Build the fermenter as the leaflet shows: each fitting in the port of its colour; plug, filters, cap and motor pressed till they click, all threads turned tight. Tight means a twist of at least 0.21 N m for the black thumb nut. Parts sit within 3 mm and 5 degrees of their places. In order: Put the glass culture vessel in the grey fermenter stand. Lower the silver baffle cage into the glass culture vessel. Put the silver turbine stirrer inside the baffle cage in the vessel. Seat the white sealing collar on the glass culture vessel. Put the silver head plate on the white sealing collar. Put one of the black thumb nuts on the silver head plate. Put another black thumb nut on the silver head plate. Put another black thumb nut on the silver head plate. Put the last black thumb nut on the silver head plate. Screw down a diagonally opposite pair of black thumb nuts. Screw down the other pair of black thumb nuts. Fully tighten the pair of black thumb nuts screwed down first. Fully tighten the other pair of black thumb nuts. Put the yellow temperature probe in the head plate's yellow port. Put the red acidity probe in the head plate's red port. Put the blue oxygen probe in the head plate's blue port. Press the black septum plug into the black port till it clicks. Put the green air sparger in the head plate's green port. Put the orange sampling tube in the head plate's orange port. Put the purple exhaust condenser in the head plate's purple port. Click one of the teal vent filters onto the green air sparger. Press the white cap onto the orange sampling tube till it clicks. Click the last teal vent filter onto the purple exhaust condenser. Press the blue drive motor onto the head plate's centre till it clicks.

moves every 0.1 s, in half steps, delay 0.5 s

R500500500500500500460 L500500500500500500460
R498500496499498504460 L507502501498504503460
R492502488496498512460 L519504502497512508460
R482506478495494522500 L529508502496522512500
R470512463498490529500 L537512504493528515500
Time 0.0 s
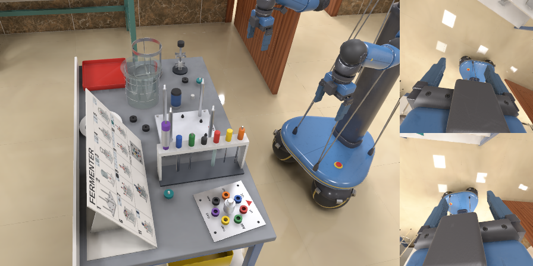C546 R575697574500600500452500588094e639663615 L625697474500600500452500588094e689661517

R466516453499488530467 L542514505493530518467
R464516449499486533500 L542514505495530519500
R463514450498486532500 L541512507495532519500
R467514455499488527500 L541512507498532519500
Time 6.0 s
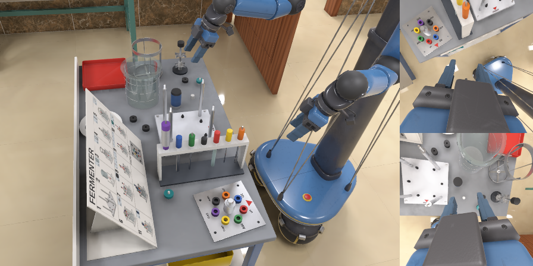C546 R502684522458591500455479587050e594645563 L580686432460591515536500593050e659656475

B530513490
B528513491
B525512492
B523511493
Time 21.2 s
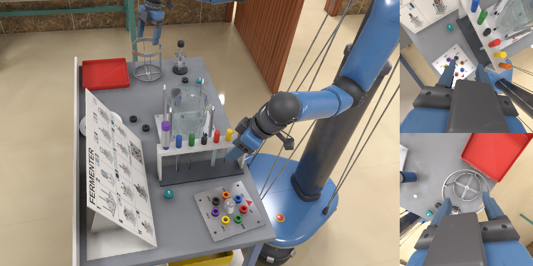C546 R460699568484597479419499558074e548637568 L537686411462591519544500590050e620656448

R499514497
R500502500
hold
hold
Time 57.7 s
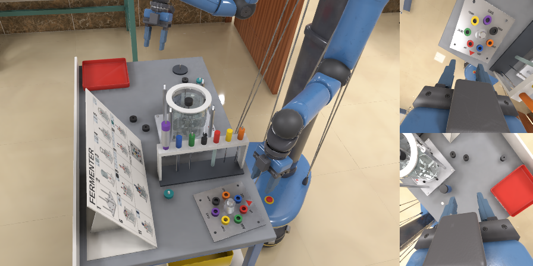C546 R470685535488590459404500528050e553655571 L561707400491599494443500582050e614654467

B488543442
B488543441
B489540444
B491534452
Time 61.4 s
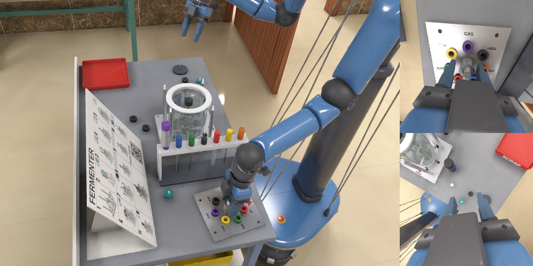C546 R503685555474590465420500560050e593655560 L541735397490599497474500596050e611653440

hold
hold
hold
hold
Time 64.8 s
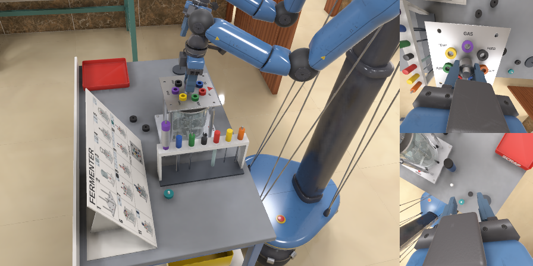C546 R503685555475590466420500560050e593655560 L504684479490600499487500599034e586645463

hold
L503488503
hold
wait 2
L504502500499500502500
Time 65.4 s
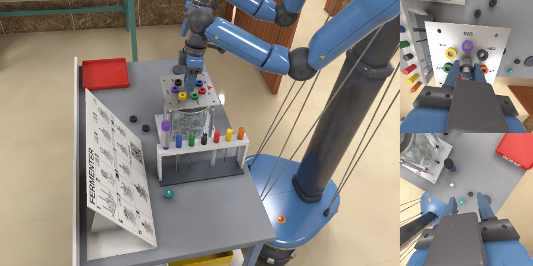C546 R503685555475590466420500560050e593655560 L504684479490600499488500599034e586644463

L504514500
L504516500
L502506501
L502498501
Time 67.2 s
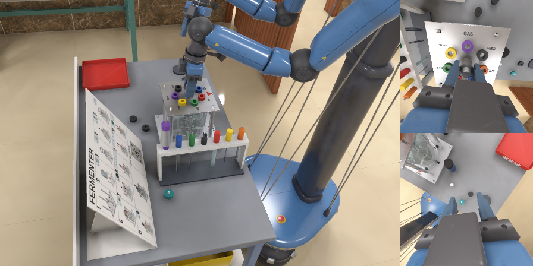C546 R503685555474590466420500560050e593655560 L505691479490599499488500599034e588645463

L502498501500500500511
hold
hold
hold
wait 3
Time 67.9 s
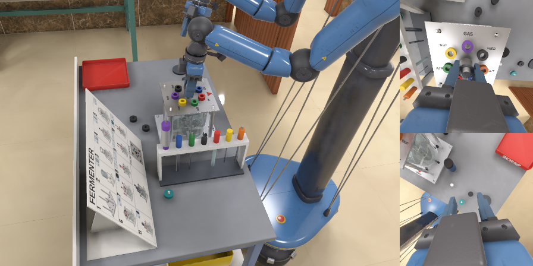C546 R503685555474590466420500560050e593655560 L505691479490599499488500599034e588645463

hold
hold
hold
L501500498
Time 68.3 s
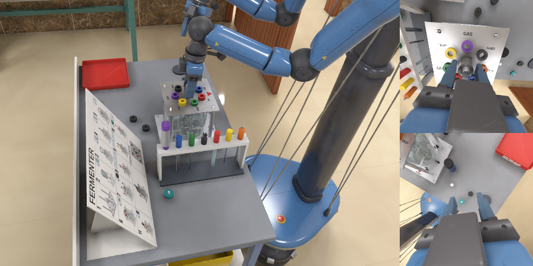C546 R503685555474590465420500560050e593655560 L505690480490599499488500599045e588645463

hold
L501500498
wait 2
R509498478500498500500 L503478499
R520498452500494500500 L505454498499502502500
R532500431500490500500 L507446483499514502500
R538500416500490500500 L510450465500526500500
R539498408500488500500 L513466445501532498500
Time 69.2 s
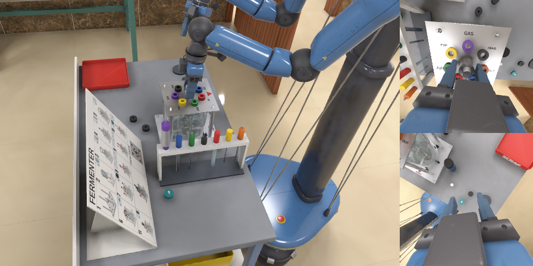C546 R503685555474590465420500560050e593655560 L505691479490599499488500599045e588645462

R538498405500488500500 L515486430501534498500
R538498405500488500500 L514500421500534500500
R540500406500488500500 L514504421500534500500
R540500406498488499500 L516506422500534500500
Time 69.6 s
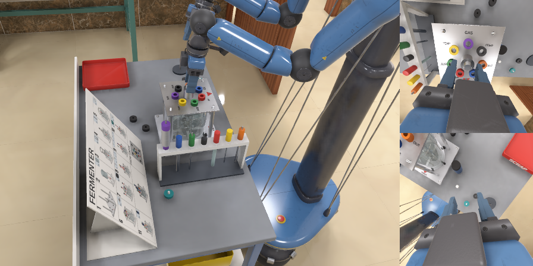C546 R507685546476590465417500556050e597656559 L506683478489599499492500600045e588645462

R540498406498488499500 L516508422500536500500
R539498408498488499500 L516508422498536499500
R539498408500488500500 L516508422498534499500
R536500415500488500500 L518508423500534500500
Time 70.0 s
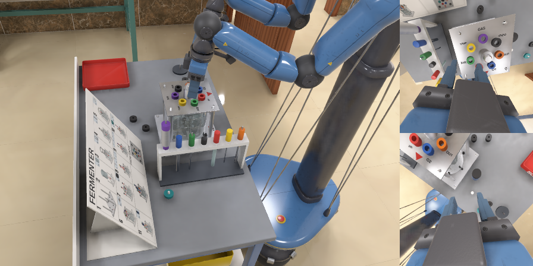C546 R517685523479591463412499548050e604656558 L509679461489599503521500598045e591647454

R531500428498490499500 L516508422500534500500
R522498444498492499500 L516510422497536501500
R514498462 L516508422497536501500
R508498482 L518508423500534500500
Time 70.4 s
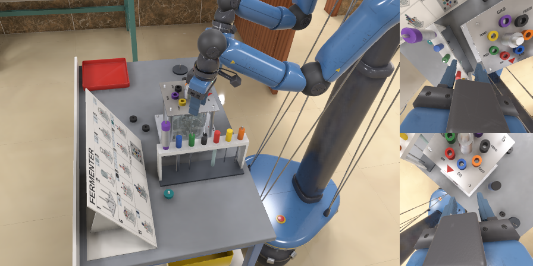C546 R525685502483591462408500540050e604656557 L513680444490599506547500588045e593648448

L515506424500534500500
L515506430498532499500
L513506440498528499500
L511506455500520500500
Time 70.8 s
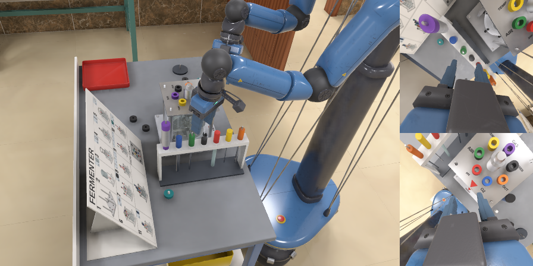C546 R532685488485591461406499534050e602656555 L516683426492599508569500573045e594648442

L507502468500512500500
L503500484497506501500
hold
L501500503500500500500
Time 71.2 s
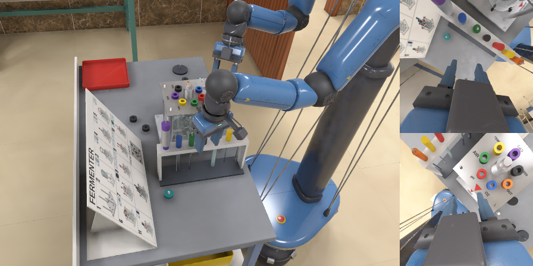C546 R532685486486591460406500534050e602656555 L520684410494599510585500553045e593647436

hold
hold
R500500500
hold
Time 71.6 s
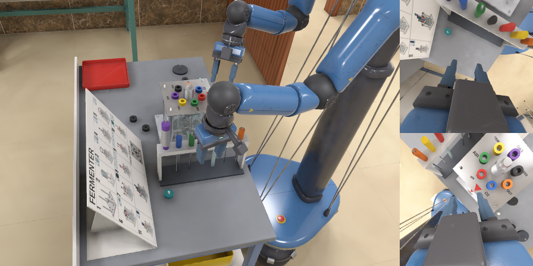C546 R532685486486591460406500534050e602656555 L521685404495599510589500546045e593646434

R499500502
L500498500
hold
R502500501
hold
B499497497
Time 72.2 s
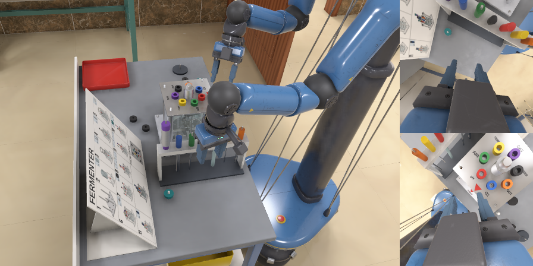C546 R532685486486591460406500534050e602656555 L521685404495599510589500546045e593646434

B495489489
B490478478
B485469470
B483464466
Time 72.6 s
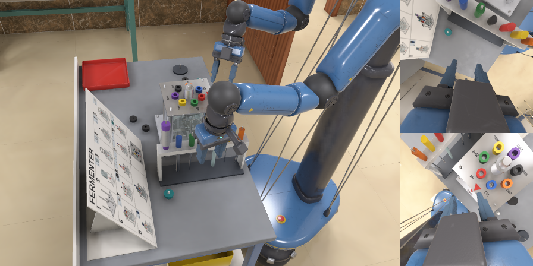C546 R532685487486591460406500534050e602656555 L521685404495599510589500546045e593646434

B484465466
B487471471
B492482482
B497493492
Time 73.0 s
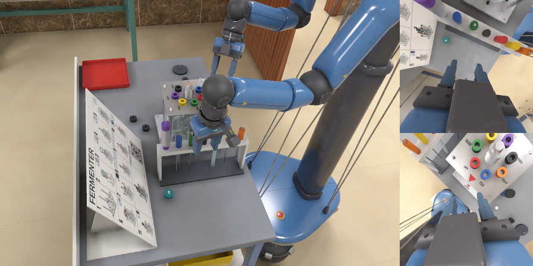C546 R533685501483591462408500539050e606656567 L516686419496599511591500540045e590646446

B504499496
B511498494
B518493490
B523490486
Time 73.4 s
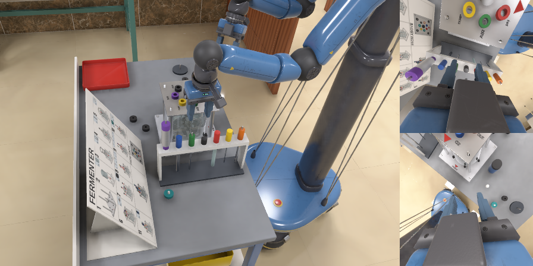C546 R536685526480590462411500546050e613656581 L513684446496599510594500533045e588646461

R494502515 B528487483
B531486481
B532485481
B532486481
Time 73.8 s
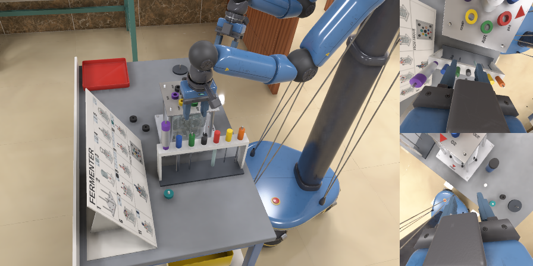C546 R533685525479591464412499548050e613656583 L509685446496599511595500531045e585646465

B531487481
B528489482
B524490485
B518492488
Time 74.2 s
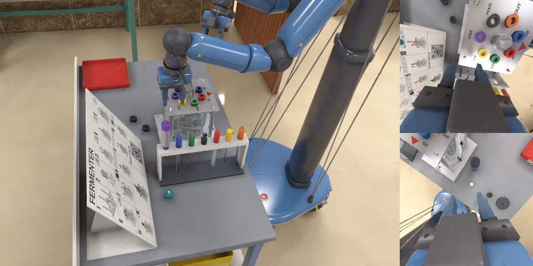C546 R519685539478591464415500553050e603656589 L490685461497599511597500526045e569646472

B512495492
hold
hold
hold
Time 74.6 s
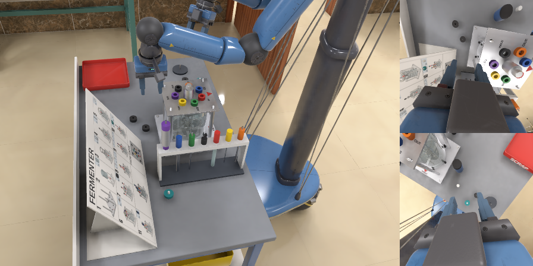C546 R506685549476591466418500558050e592656596 L473685473498599511598500521045e552646481

hold
hold
hold
hold
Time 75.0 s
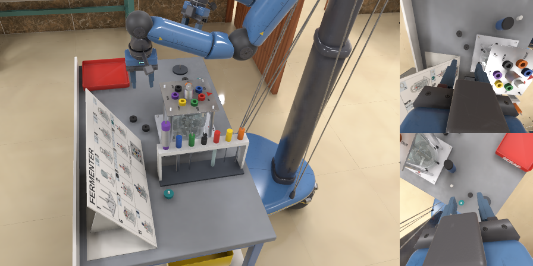C546 R502685554475591466419500559050e588656599 L467685478498599511598500519045e545646485

hold
hold
hold
L502524500500500500497
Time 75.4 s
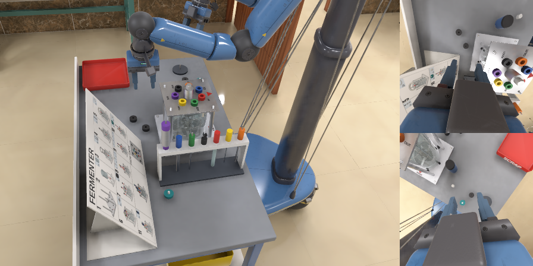C546 R502685553475591466419500559050e588656599 L468685477498599511598500519045e545646485

L500554504
L497578506
L498592504
L502600504
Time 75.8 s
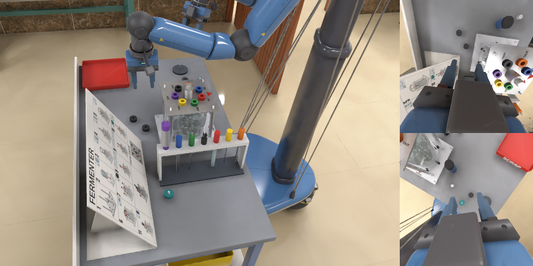C546 R502685553475591466419500559050e588656599 L468685477498599511598500519045e545646485

L502600504
L502592502498502502500
L500580502
L500560504
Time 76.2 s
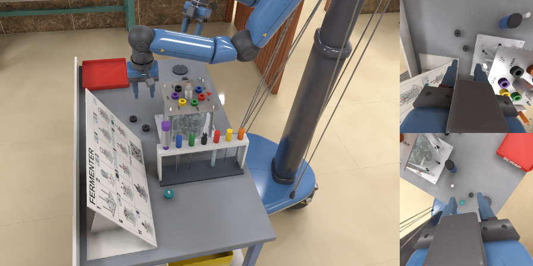C546 R502685553475591466419500559050e588656599 L468698478499599511598499519042e547647486

L500540504
L500520502
hold
hold
